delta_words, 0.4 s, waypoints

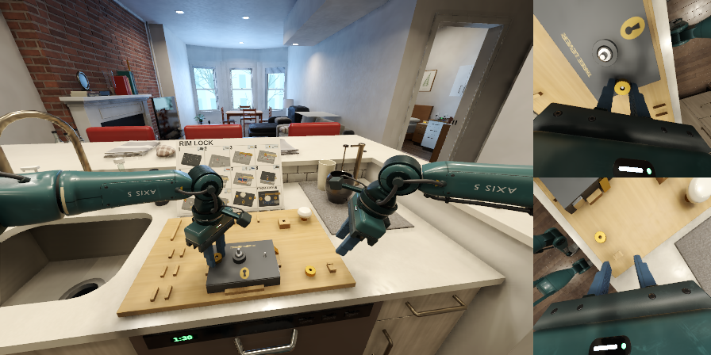R 182 334 356, -28 94 19, 30 -11 95, 41. L -127 380 355, 0 100 0, -49 0 -87, 26. Base. Camera 1358, 0 41 91, 100 0 0

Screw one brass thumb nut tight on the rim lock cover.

R right 0 L right 2 down 1 cw 51 close 25 B500500500
